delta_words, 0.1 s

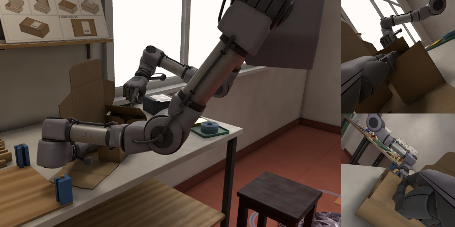R -130 369 1202, -11 93 -35, -29 -37 -88, 0, tips 32 78 94, 26 111 121, 5 40 64, -11 37 59, -27 36 55. L -226 462 952, 22 81 55, -16 58 -80, 29, tips 53 -105 74, 30 -143 97, 5 -154 102, -20 -145 97, -44 -120 87. Base. Camera 472, 1 31 95, 100 -3 0

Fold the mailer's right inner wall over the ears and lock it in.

R right 3 down 1 near 1 tipaway 0t499480520i500498501m500499517r500500500l500500500 L right 10 down 16 near 3 tipnear 1 tipright 2 open 2t506503500r500500500l502505505 B500500500
